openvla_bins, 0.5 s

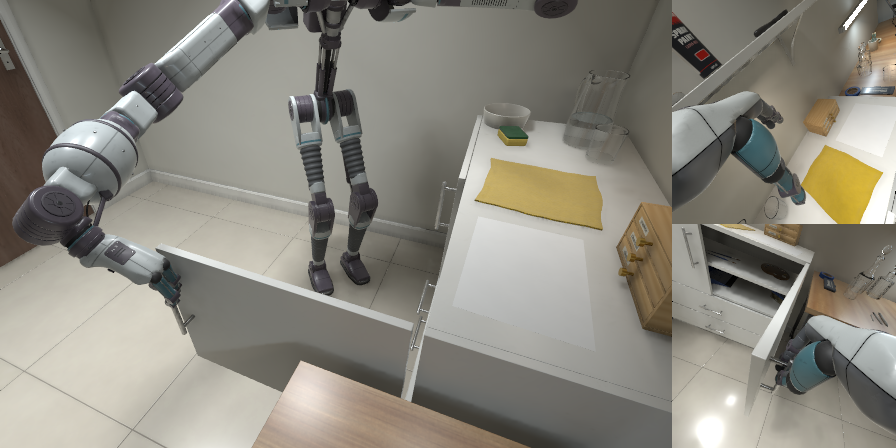R -356 141 763, 12 66 74, 91 22 -35, 2, tips 23 47 153, 31 67 155, 5 73 155. L 482 -509 713, 10 89 45, -49 -35 80, 119, tips 22 14 152, 30 -130 154, 6 -130 154. Camera 1333, -2 -81 -58

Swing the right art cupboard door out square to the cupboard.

128 102 108 128 128 128 84 127 112 128 127 147 128 129 142 128 128 128 128 128 128 128 255 128 128 128 128 128 128 128 128 128
